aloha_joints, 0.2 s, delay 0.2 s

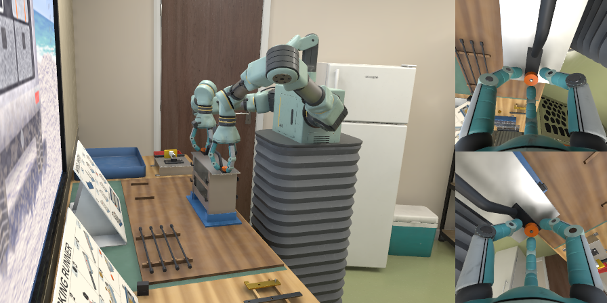R joints 78 34 -66 122 146 -142 -148, 409 -141 231, 0 0 -100, 32 -95 0, 34, tips 0 -25 146, 22 13 147, -22 13 147. L joints 125 31 -127 123 127 -72 136, 405 152 232, 0 0 -100, -78 -63 0, 34, tips 0 25 147, 22 -13 147, -22 -12 147. Torso joints 453. Base. Camera 814 1435 611, -30 -93 -23, -95 30 4
[2.177, 0.548, -2.225, 2.147, 2.218, -1.249, 2.377, 0.24, 0.000, 0.025, 0.147, 0.022, -0.013, 0.147, -0.022, -0.012, 0.147, 1.366, 0.598, -1.152, 2.121, 2.545, -2.472, -2.589, 0.24, 0.000, -0.025, 0.146, 0.022, 0.013, 0.147, -0.022, 0.013, 0.147, 0.453, 0.000, 0.000, 0.000]

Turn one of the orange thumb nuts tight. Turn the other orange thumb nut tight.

[2.175, 0.548, -2.226, 2.151, 2.213, -1.246, 2.380, 0.05, 0.000, 0.017, 0.147, 0.014, -0.008, 0.147, -0.014, -0.008, 0.147, 1.366, 0.598, -1.152, 2.121, 2.544, -2.471, -2.588, 0.14, 0.000, -0.019, 0.146, 0.015, 0.009, 0.147, -0.014, 0.008, 0.147, 0.453, 0.000, 0.000, 0.001]
